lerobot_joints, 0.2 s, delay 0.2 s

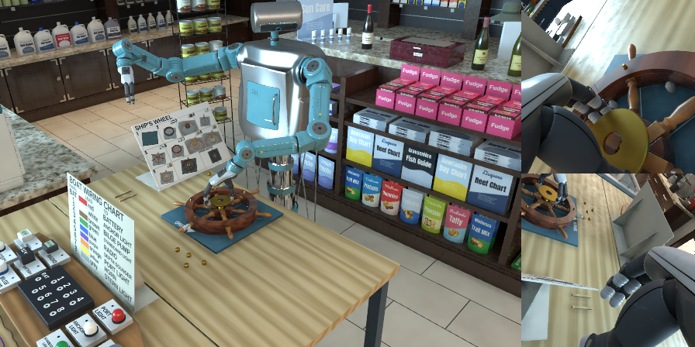R joints 71 46 -25 67 80 -100 -43, 538 -380 353, -1 0 -100, 58 81 -1, 45, tips 15 17 125, 21 77 125, 4 77 125. L joints 50 37 -58 82 53 -51 7, 555 190 80, 0 0 -100, -86 52 0, 74, tips 14 -4 125, 22 -93 126, 4 -92 125. Torso joints 426. Base. Camera 1521 1383 991, -62 -63 -47, -70 72 -3
{"right_j1.pos": 70.8, "right_j2.pos": 45.7, "right_j3.pos": -24.9, "right_j4.pos": 66.8, "right_j5.pos": 80.3, "right_j6.pos": -100.0, "right_j7.pos": -43.4, "right_grip.pos": 47, "right_thumb_x.pos": 15.1, "right_thumb_y.pos": 16.6, "right_thumb_z.pos": 124.6, "right_index_x.pos": 20.6, "right_index_y.pos": 77.2, "right_index_z.pos": 125.0, "right_middle_x.pos": 4.4, "right_middle_y.pos": 77.0, "right_middle_z.pos": 125.1, "left_j1.pos": 49.7, "left_j2.pos": 36.8, "left_j3.pos": -58.1, "left_j4.pos": 82.1, "left_j5.pos": 52.8, "left_j6.pos": -51.0, "left_j7.pos": 6.6, "left_grip.pos": 77, "left_thumb_x.pos": 14.4, "left_thumb_y.pos": -3.6, "left_thumb_z.pos": 124.9, "left_index_x.pos": 21.7, "left_index_y.pos": -92.9, "left_index_z.pos": 126.0, "left_middle_x.pos": 4.0, "left_middle_y.pos": -92.4, "left_middle_z.pos": 125.2, "t1.pos": 425.8, "forward.pos": 0.0, "left.pos": 0.0, "turn_left.pos": 0.0}

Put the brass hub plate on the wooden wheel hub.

{"right_j1.pos": 70.7, "right_j2.pos": 45.8, "right_j3.pos": -24.9, "right_j4.pos": 66.9, "right_j5.pos": 80.3, "right_j6.pos": -100.0, "right_j7.pos": -43.3, "right_grip.pos": 47, "right_thumb_x.pos": 15.1, "right_thumb_y.pos": 16.7, "right_thumb_z.pos": 124.6, "right_index_x.pos": 20.6, "right_index_y.pos": 77.2, "right_index_z.pos": 125.0, "right_middle_x.pos": 4.4, "right_middle_y.pos": 77.1, "right_middle_z.pos": 125.1, "left_j1.pos": 48.9, "left_j2.pos": 35.4, "left_j3.pos": -58.6, "left_j4.pos": 79.1, "left_j5.pos": 53.4, "left_j6.pos": -49.7, "left_j7.pos": 5.1, "left_grip.pos": 62, "left_thumb_x.pos": 14.5, "left_thumb_y.pos": -20.9, "left_thumb_z.pos": 124.9, "left_index_x.pos": 21.0, "left_index_y.pos": -82.0, "left_index_z.pos": 126.7, "left_middle_x.pos": 4.3, "left_middle_y.pos": -85.6, "left_middle_z.pos": 124.6, "t1.pos": 425.9, "forward.pos": 0.2, "left.pos": 0.2, "turn_left.pos": 0.0}
